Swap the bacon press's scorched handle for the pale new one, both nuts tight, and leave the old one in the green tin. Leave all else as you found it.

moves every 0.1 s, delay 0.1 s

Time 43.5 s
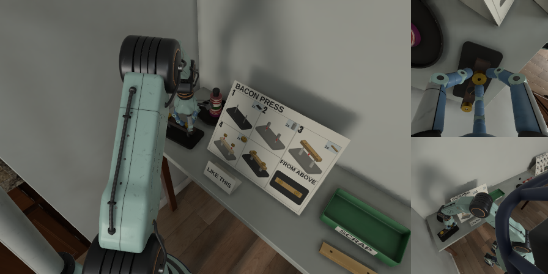C550 R483682423499600500422500437031t500476646i520512646m479511646e476568353

R500500500500559500500t500499500m499501500
R500500500500559500500t500499500
R500500500500559500500
R500500500500559500500
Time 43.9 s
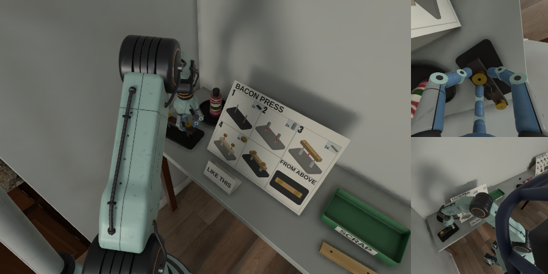C550 R483682423500600500402500521034t500475646i522512646m478512646e476568353

R500500500500559500500
R500500500500558500500
R500500500500558500500
R500500500500559500500
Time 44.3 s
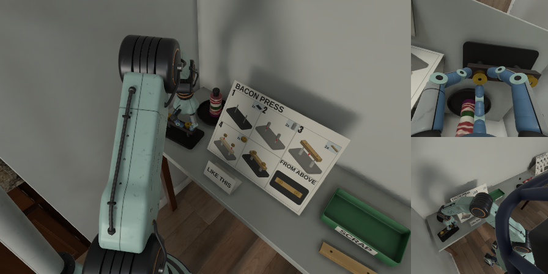C550 R483682423500600500455500589034t500475646i522513646m478512646e476568353

R500500500500558501500
R500500500500559501500
R500500500500560500500
R500500500500558500500
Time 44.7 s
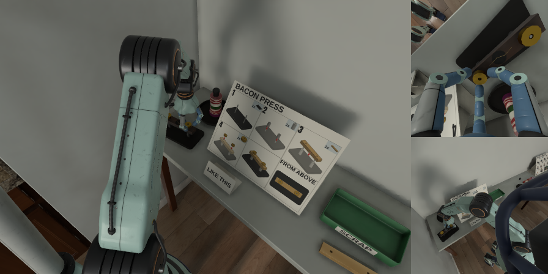C550 R483682423500600500551500586034t500475646i522513646m478513646e476568353

R500500500500559500500
R500500500500559500500
R500500500500558500500
R500500500500559500500
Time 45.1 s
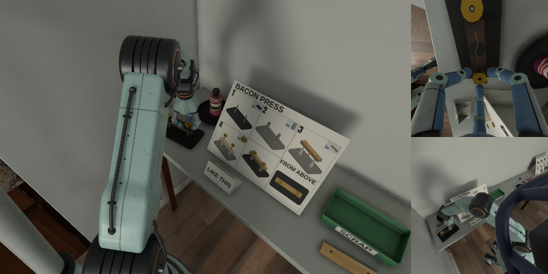C550 R483682423500600500599500515034t500475646i522513646m478513646e476568353

R500500500500559500500
R500500500500558500500
R500500500500559499500
R500500500500558499500
